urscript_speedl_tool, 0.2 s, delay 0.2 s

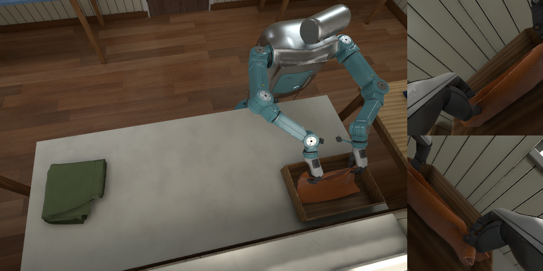R 560 1099 322, 5 98 -20, 27 -20 -94, 0, tips 29 42 123, 26 60 126, 4 54 123. L 777 1099 368, 4 98 -20, -25 20 95, 4, tips 10 -39 123, 17 -56 125, 4 -59 125. Base. Camera 1208, 2 89 45, 100 -3 0

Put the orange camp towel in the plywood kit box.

speedl(in_tool([0.003, -0.041, 0.064, 0.36, 0.03, 0.00]), a=5) # right
rq_move(255) # right
set_thumb([0.000, 0.000, 0.000]) # right
set_index([0.000, 0.000, 0.000]) # right
set_middle([0.000, 0.000, 0.000]) # right
speedl(in_tool([-0.004, 0.039, 0.066, -0.36, -0.03, 0.01]), a=5) # left
rq_move(255) # left
set_thumb([0.000, 0.000, 0.000]) # left
set_index([0.000, 0.000, 0.000]) # left
set_middle([0.000, 0.000, 0.000]) # left
set_base([0.000, 0.000, 0.00])
